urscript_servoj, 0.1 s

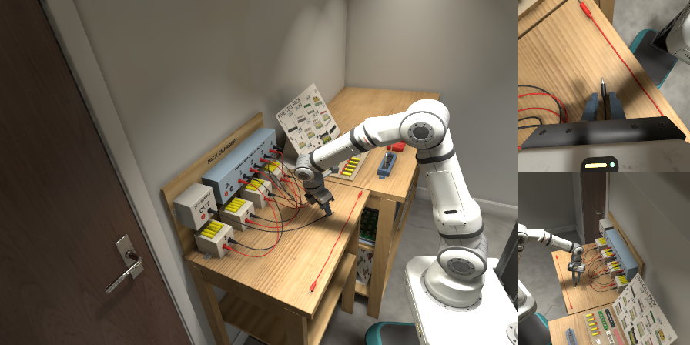R joints 23 17 111 -19 64 131, 430 -227 43, -27 -20 -94, -59 81 0, 21. Torso joints 361. Base. Camera 454 681 821, 18 -81 -55, -98 -14 -12
servoj([0.4002, 0.2990, 1.9390, -0.3296, 1.1083, 2.2922])
rq_move(207)
set_torso([0.361])
set_base([0.000, 0.000, 0.0000])

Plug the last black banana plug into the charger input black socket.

servoj([0.4015, 0.3022, 1.9411, -0.3312, 1.1028, 2.2920])
set_base([0.000, 0.000, -0.0001])
